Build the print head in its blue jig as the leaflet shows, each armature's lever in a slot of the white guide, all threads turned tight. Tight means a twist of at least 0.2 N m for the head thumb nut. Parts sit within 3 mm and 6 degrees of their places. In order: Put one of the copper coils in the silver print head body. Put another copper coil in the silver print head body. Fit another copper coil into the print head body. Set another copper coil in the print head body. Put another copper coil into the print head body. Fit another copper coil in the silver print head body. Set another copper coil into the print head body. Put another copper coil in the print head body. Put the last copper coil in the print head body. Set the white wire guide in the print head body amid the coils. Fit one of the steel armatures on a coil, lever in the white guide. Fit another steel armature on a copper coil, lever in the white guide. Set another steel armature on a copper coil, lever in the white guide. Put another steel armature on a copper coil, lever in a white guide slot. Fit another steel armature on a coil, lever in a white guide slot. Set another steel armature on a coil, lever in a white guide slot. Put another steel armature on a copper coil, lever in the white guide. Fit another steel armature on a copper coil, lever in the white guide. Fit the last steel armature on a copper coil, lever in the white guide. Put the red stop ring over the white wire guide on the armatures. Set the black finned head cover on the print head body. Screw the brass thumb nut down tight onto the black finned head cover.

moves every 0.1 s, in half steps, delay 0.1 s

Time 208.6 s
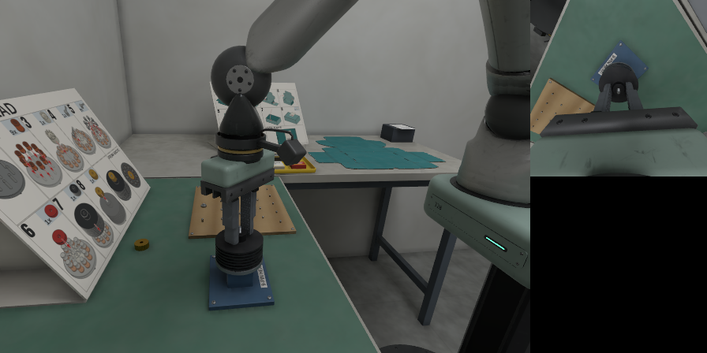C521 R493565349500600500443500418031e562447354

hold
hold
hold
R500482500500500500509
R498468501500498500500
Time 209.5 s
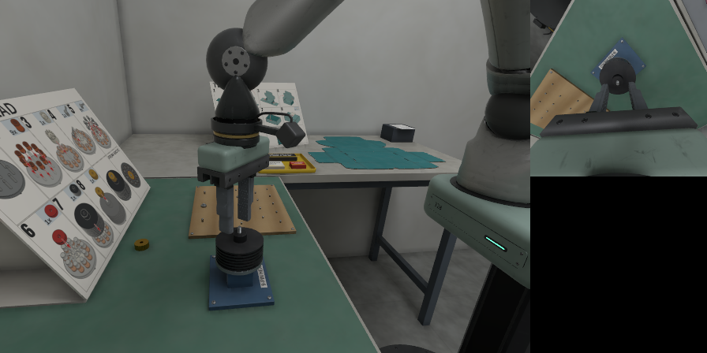C521 R491560350500600500452500412036e563445356

R474504510500462500500
R474506510500462500500
R474506510500462500500
R474504511500464500500
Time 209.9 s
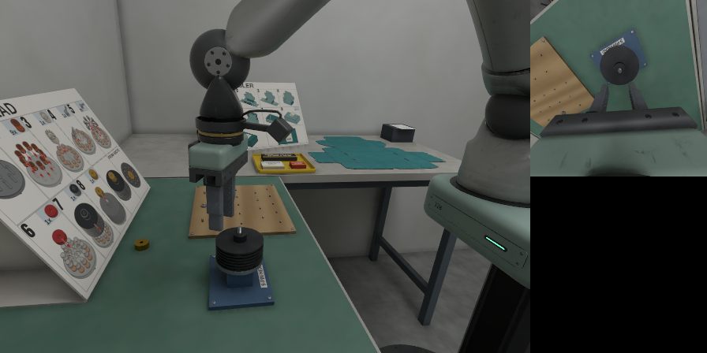C521 R486560352500600500479500402036e558448360

R474506511500464500500
R476506511500464500500
R474506510498464501500
R474506511498462501500
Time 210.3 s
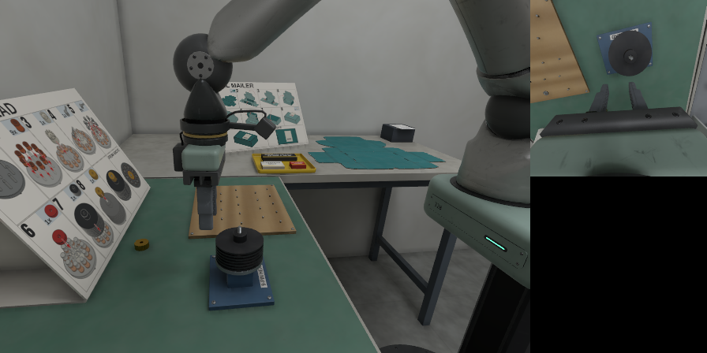C521 R480561354500600500508500400036e554451363

R474508511500462500500
R474506510500464500500
R474508510500464500500
R474508511501464502500
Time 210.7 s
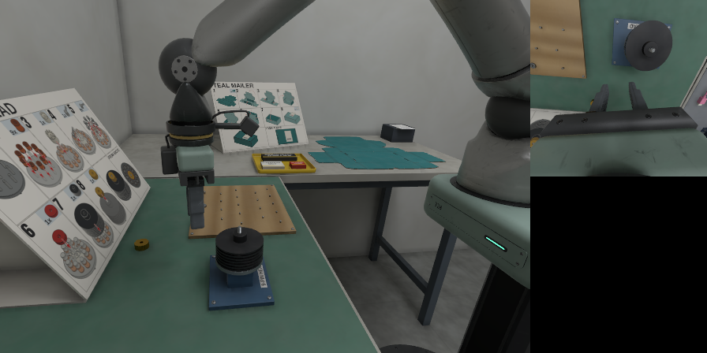C521 R474563357500600499536499407036e549455367

R476508511501464502500
R475508509500464500500
R474508511500462500500
R474510511500462500500
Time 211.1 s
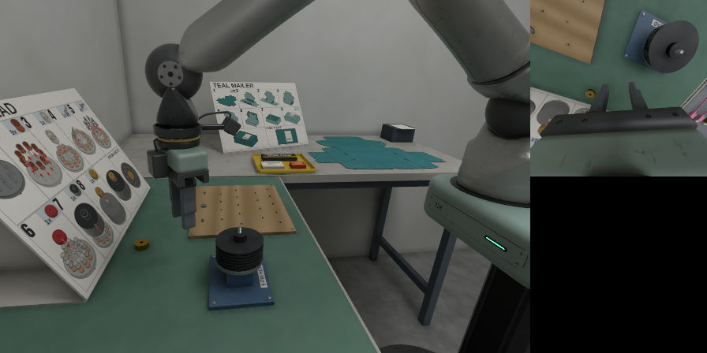C521 R468565359500600500561500421036e545459371

R474508511500464500500
R474510510500464500500
R474508510498464501500
R474510511500464500500
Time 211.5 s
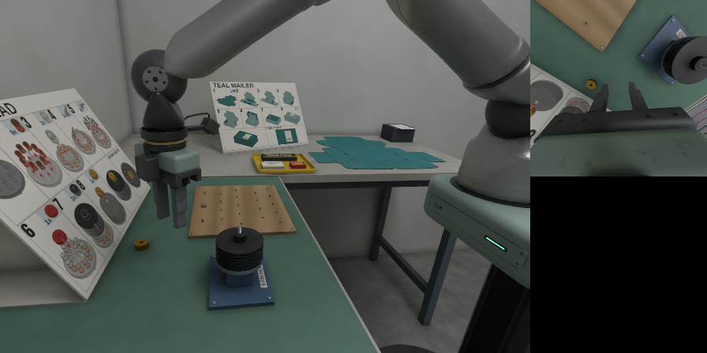C521 R463567361500600500581500441036e540464375

R474510511501464502500
R475512509501462502500
R476512511500462500500
R474512511500464500500
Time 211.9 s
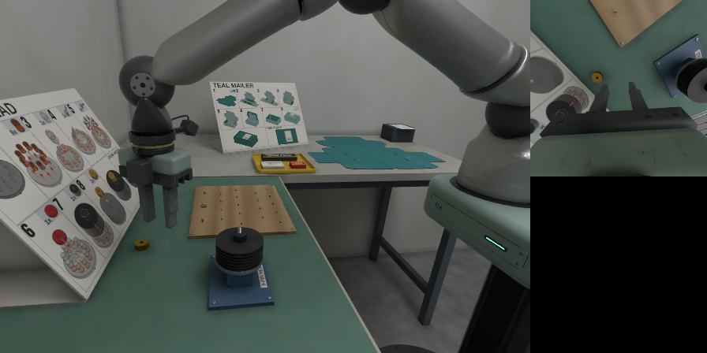C521 R457569364500600500594500467036e537470378

R473512512498464501500
R474512510500464500500
R474516510500464500500
R475516509500464500500
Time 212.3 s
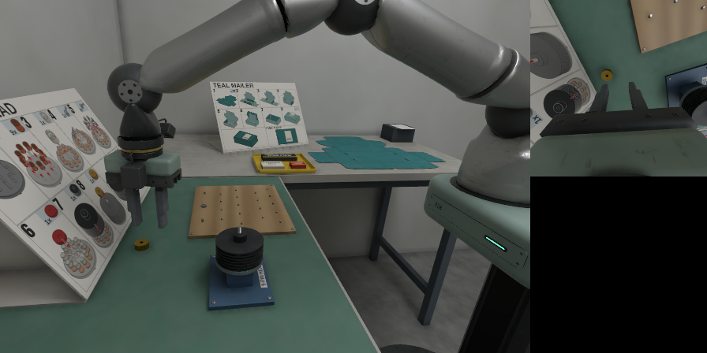C521 R451571366500600500600500495036e533477381

R478516510500468500500
R484516507501474502500
R489516505499484503500
R493512503498492501500
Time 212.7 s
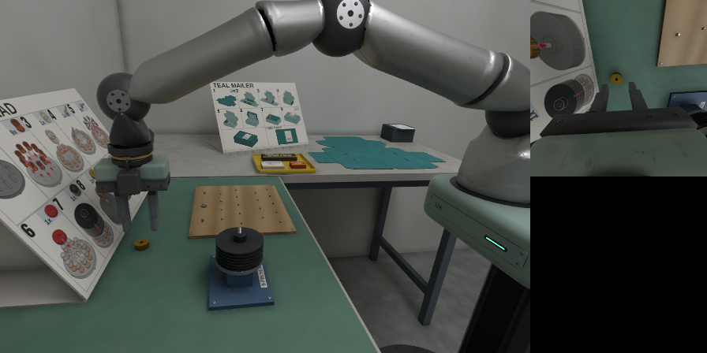C521 R446575368500600500598500520036e530485383

R496508502500496500500
hold
hold
hold
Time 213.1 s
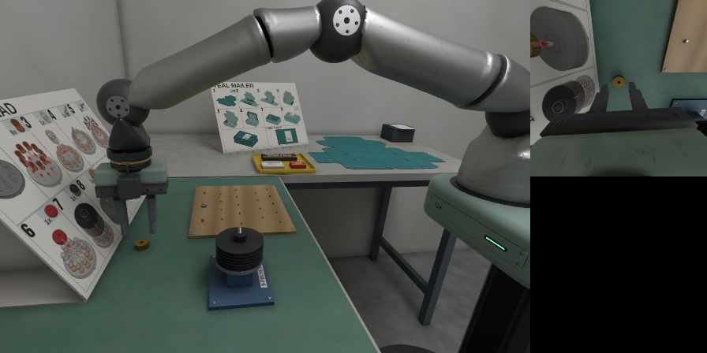C521 R445577369500600500597500524036e529487383

hold
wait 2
R500510500
R500520500
R500528500
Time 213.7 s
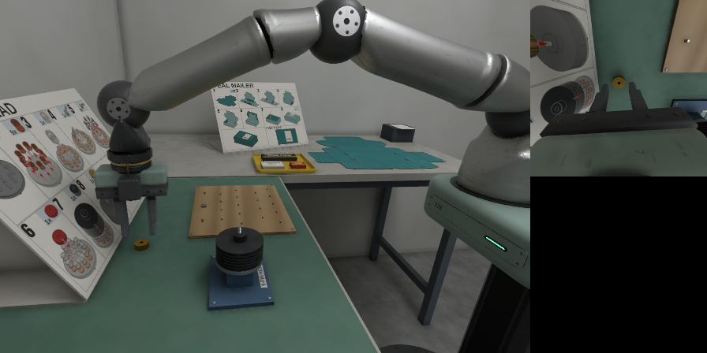C521 R445578369500600500597500524036e529487383

R500530500
R500524500
R500514500
R500506500
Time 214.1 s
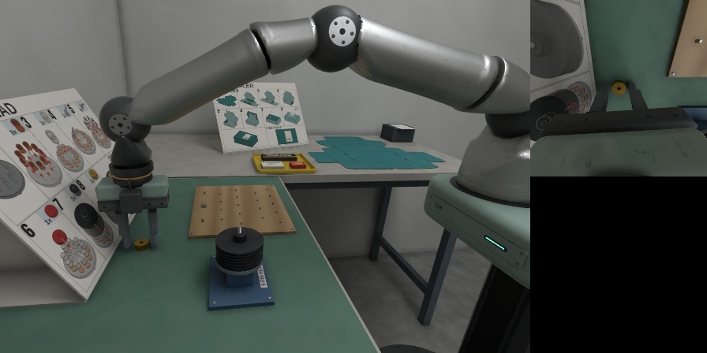C521 R445584369500600500597500524036e528491383

hold
R500500500500498500464
hold
hold
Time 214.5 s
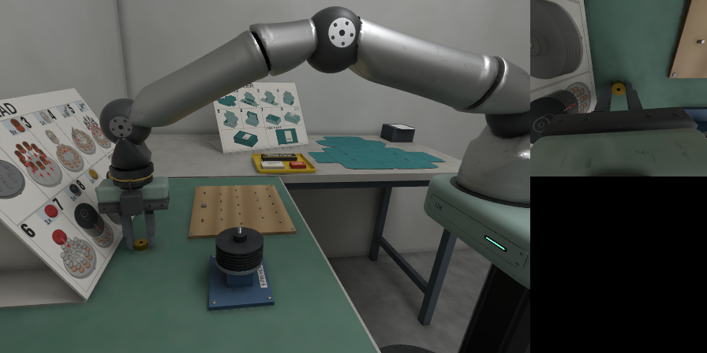C521 R445584369500600500597500524024e528491383

hold
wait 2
R502484499
R505464498500496500500
R523452492500484500500
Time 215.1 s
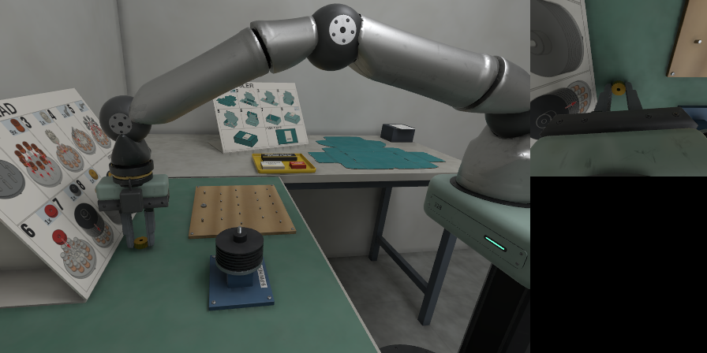C521 R446582369500600500597500525024e528490383

R539448485500472500500
R546452481500464500500e530426498
R548462481500462500500
R549468478499464498500
